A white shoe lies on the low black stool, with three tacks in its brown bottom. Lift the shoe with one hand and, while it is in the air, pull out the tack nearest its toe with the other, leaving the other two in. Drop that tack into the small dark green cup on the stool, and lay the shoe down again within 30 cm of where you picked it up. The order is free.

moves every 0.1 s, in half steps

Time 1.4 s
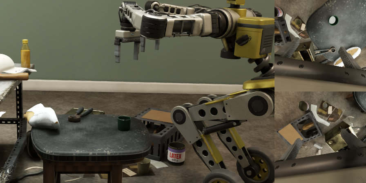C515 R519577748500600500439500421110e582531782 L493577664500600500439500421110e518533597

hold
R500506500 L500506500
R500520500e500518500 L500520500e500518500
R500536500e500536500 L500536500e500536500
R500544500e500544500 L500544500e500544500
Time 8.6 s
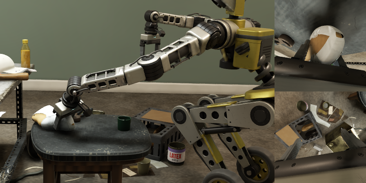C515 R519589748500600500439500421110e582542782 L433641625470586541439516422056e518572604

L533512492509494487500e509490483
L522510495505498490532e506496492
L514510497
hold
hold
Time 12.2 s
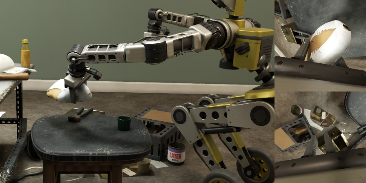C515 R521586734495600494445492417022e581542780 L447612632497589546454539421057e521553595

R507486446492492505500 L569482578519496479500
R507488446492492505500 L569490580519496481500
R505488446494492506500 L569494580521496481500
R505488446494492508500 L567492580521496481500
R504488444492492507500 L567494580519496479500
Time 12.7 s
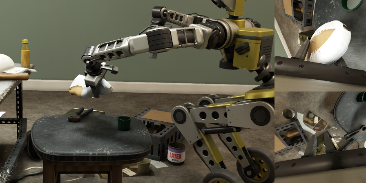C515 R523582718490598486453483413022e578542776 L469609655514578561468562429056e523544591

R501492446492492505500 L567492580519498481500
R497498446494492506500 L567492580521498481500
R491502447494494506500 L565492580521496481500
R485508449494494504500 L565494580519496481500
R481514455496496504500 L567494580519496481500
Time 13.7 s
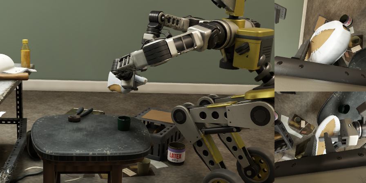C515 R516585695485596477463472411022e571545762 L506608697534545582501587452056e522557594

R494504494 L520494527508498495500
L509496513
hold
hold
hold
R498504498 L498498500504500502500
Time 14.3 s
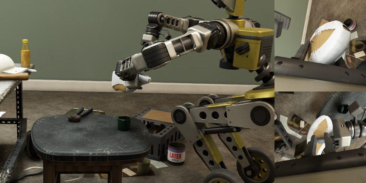C515 R515586694485596476463472411022e570545761 L509607701535542584504589454056e522559595

R496510498
R494516498498500500500
R494520498
R494522498
R494522496
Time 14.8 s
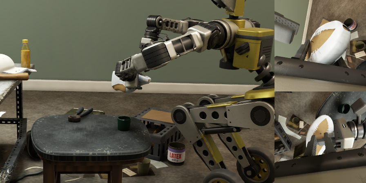C515 R513591694485596476463471412022e570548760 L509607701535541584504589455056e522559595

R494522496
R494520498498500500500
R494520496
R496520496500500500500
R498512496
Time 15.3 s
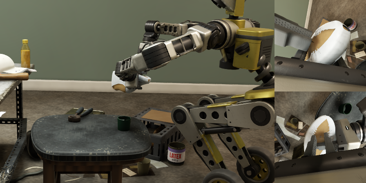C515 R512596692485596475463471412022e570551758 L509607701535541584504589455056e522559595

hold
R500500500
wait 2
R500502500
R500506498
R498508498
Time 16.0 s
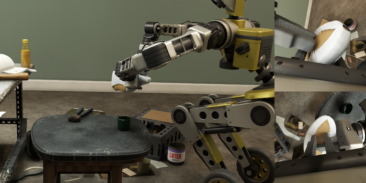C515 R512598692485596475463471412022e570551758 L509607701535541584504589455056e522559595

R498508496
R498508496
R500510496 L500496502502500502500
R500512496
R500498500 L500496500
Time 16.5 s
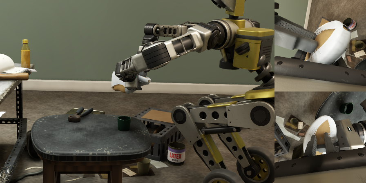C515 R511599692485596475463471412022e570552757 L509608700535542584503589454056e522559595

hold
hold
hold
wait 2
R502500500500500500478
hold
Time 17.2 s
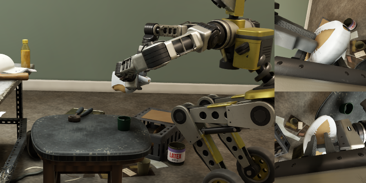C515 R512599692485596475463471412020e570552758 L509608700535541584504589455056e522559595

hold
hold
hold
hold
R498500498 L500498502
R498500494 L502498504
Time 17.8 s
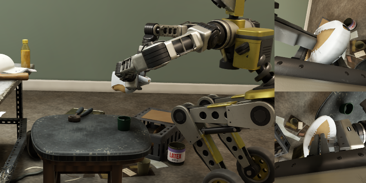C515 R511599692485596475462471412004e570552757 L509608700534541584504589455056e522559595

R497500492 L504498506
R497498490 L503498510
R497498486496500502500 L505500512
R497498482 L507500512
R497498480490498503500 L509500513
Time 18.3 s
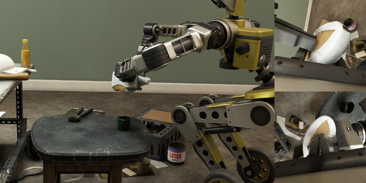C515 R511599692486596477461473412004e569551756 L509608701535541584504589455056e522560595

R495496478488498505500 L509500515
R495496478488498505500
R497494478488498507500
R499494478488498505500
hold
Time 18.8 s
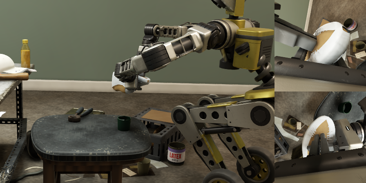C515 R511599692483595473462468413004e570553759 L509608701536541584504589455056e522561595

hold
R497494478488496505500 L509500515
R497492478484496507500
R497490478481496509500 L511500517
R501496490486498505500
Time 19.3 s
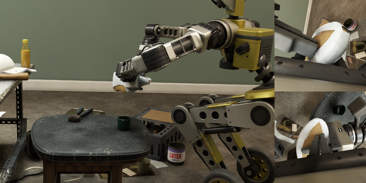C515 R510598689481591465465460415004e571555760 L510609703535541584504589455056e521561596

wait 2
R500500500
L498496500
hold
R502494504
R505484510
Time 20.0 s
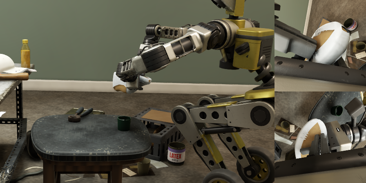C515 R511597690480590462465457417004e572556762 L510609703535541584504589455056e521562596

R513468521
R520456529 L498498498
R534448536 L493498490500500504500
R546444537 L481498477496500508500
R550450531500500500500 L465500456491502513500
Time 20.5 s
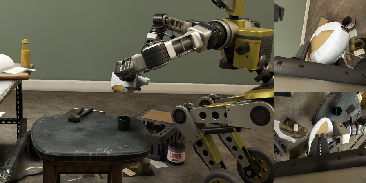C515 R520584698479590462466457417004e576550772 L507609699534545583501588452056e522559595

R545460525 L450500437489502519500
R533474518 L439500422487502521500
R519482511 L433500416485504523500
L431502414482504525500
R502498500 L431502414482502525500
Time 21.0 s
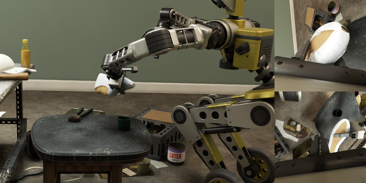C515 R526578702479590462466457417004e579547778 L492609680526561575484579441056e523546591

L431500414483502523500
L429500413483504523500
L429498413484504525500
L429498413484502525500
L429498411482502525500
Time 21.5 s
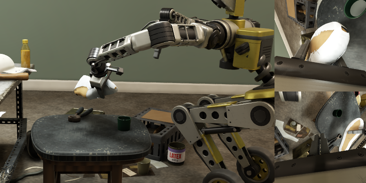C515 R526579701480590462465457417004e579547778 L471610653512578561465561429056e524540591

L429498411482502525500
L427498413482502525500
L427500413482502525500
L427510417484502525500
L429526423485502523500
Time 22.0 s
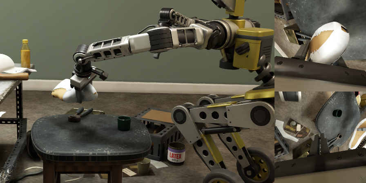C515 R526579701479590462465457417004e579547778 L451612629495588547452539421056e523544591

L436554442487502519500
L444576462489502517500
L459586481493502514500
L470582494495500510500
L478568501498500508500
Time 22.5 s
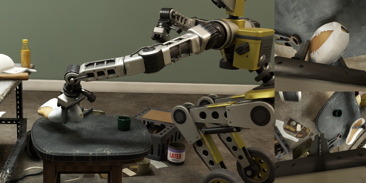C515 R526579701480590462465457417004e579547778 L440633622487591539448527419056e518564601

L482552503500500506500
L486538501
L490528501500500504500
L494512502
hold
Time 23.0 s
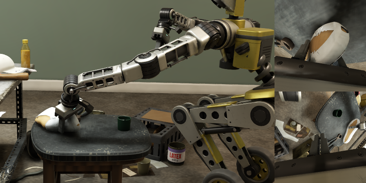C515 R526579701480590462465457417004e579547778 L437641622485591538447525419056e515570608

hold
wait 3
L498496500
hold
hold
R498504498496502498500 L498502502500500500539
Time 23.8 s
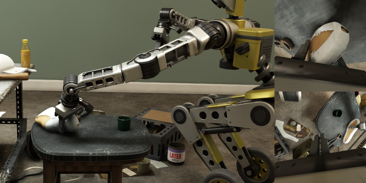C515 R526579701480590461465457417004e579547778 L437641622485591538447525419062e515571608

R496508496494506496500 L498502500
R493516490491512491500 L502494496
R491522485485516489500 L502476492
R487528483481520487500 L505450488
R485532481479522485500 L509426483
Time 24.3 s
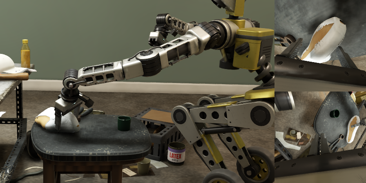C515 R523584698482586452449450429004e579553777 L438633620485591538447525419095e516568605

R485532479479522485500 L521412483500506502500
R485532479479522485500 L535416492500512506500e534410436
R485532479479524485500 L553442513501522510500
R485532481479524483500 L570476530501532510500e528384466
R483532481479522483500 L580498539501534510500e525398484
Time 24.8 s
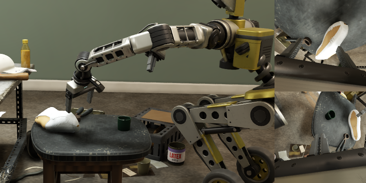C515 R519594692484578439428448453004e580564774 L451618623485590540431520431095e524542591

R483530481479522485500 L578502537503532512500e523420491
R483530481479522485500 L578506535501534512500
R483530481479522485500 L578506537501534512500
R483530481479524485500 L578504537501534512500
R483530481479524485500 L576504537501534512500
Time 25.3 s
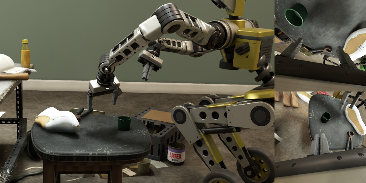C515 R514602687480567428413454481004e582574770 L473619633488588545411511456095e531525589

R483530481479522485500 L576506539501534512500
R483530481479522485500 L576506539501534512500
R483532483481522483500 L570504534501532510500
R483532483481522483500 L560502530501528508500
R483530483479524485500 L545502523502520506500
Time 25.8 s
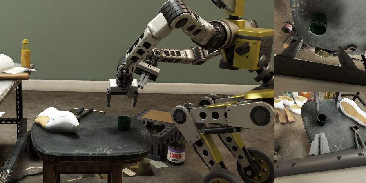C515 R509611682474555421406467508004e584583765 L492620642493587549401501484095e536521587

R481530483479524485500 L527502514500512504500e502490502
R483528483481520485500 L514502507e498492504
R485524485483518487500 L504500502e498498502
R489518491489514491500
R494510496492508496500
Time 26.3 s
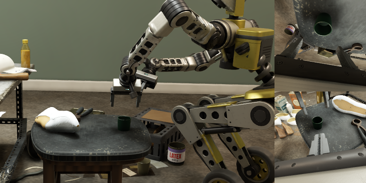C515 R505617678466546418406481528004e587590759 L494621643493587549401500487095e536519587

R498504498
R498502500500502500500
R500500500
hold
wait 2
L502502500
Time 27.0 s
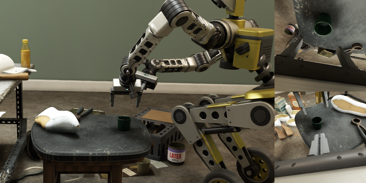C515 R505617678465546418406481530004e587591759 L494621643494587549401500487095e536519587

hold
hold
hold
L500508500500500500491
L500518502
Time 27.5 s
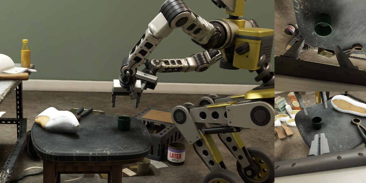C515 R505617678465546418406481530004e587591759 L494622644493587549401500487086e536520587

L498536504
L498548506
L498554506502502500500
L500552504
L500544502
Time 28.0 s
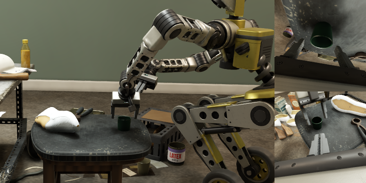C515 R505617678465546418406481530004e587591759 L494635645494586550401500488086e531530587

L500536500
L500534500
L500532500
L500520500
hold
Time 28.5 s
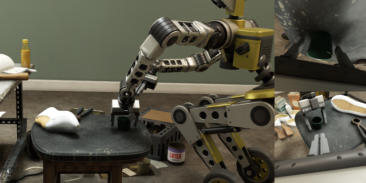C515 R505617678465546418406481530004e587591759 L494643645494586550401500488086e528537588

L500500500
L500500500500500500466
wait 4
L500500500500500500493
hold
L500500500500500500504
hold
hold
hold
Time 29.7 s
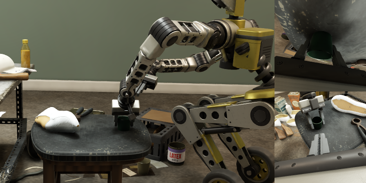C515 R505617678465546418406481530004e587591759 L494643645494586550401500488057e528537588

L500490500
L500478502
L503464510500506502500
L509458521500512500500
L512470539500522500500
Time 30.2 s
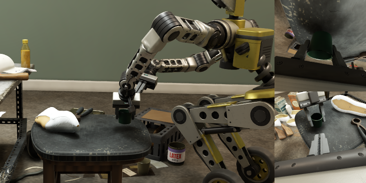C515 R505617678465546418406481530004e587591759 L495635648497586550400500495057e529532588

L517486553500530500500
L518496557500532500500
L519498555500532500500
R498500496 L518500557500530500500
R495502490 L517500555500530500500
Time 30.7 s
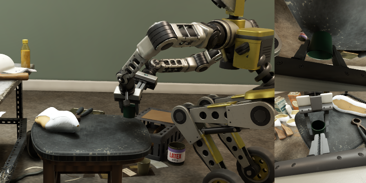C515 R505617677465546418406481530004e587591759 L500634664512587549403500524057e526540590

R493506484 L515500549500528500500
R491508479 L513498543500524500500
R490510475 L510498531500518500500
R490510473 L505500518502510500500
R490510473498498500500 L501500508502504500500
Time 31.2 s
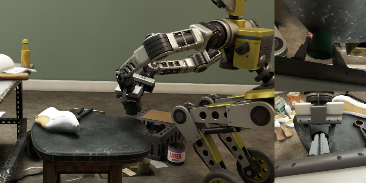C515 R502620671465546418406481529004e584590752 L503634672520586546409499541057e523550592

R492508475
R495504486
R498502496
hold
hold
R500500500500500500512
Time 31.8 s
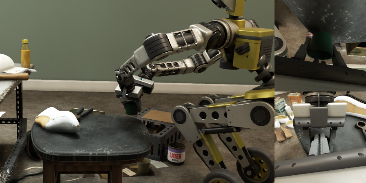C515 R501621668466545417406482529004e583590748 L503634672520586546409499541057e523551592

hold
hold
hold
hold
hold
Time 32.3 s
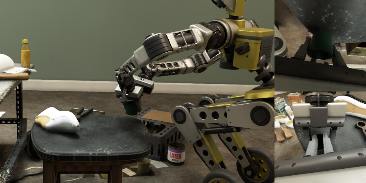C515 R501621668466545417406482529016e583590748 L503634672520586546409499541057e523551592

hold
hold
R503496508
R509492519
R518488535 L498500494500496500500
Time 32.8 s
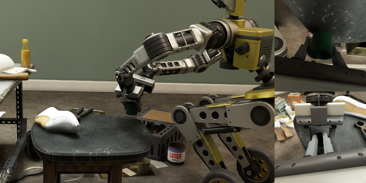C515 R503619671466545417406482529016e584590751 L503634672520586546409499540057e523551592

R525482548 L495500484500492500500
R532472560 L492500469498484500500
R536462566 L487500457500474500500
R536452566 L481500447500468500500
R532446560e530490560 L480500441500466500500
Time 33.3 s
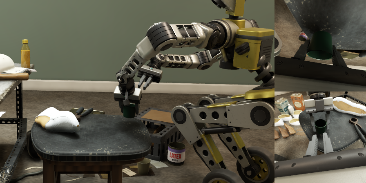C515 R512609688466545418406482529016e592590769 L499634661509586549402500519057e525541590

R529448552e527488548 L480500437500466500500
R525456544 L482502437500466500500
R516470531 L482510441500468500500
R509482519 L483518447498470500500
L488524465498480500500
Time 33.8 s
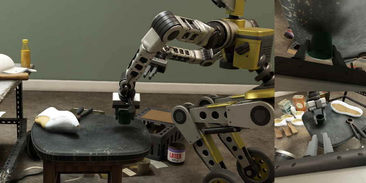C515 R517601697466545418406482529016e597587779 L494637646494587550401500489057e529532588

R502498502 L495530486500492500500
L498530498
L500524500
L502514500
L502506498
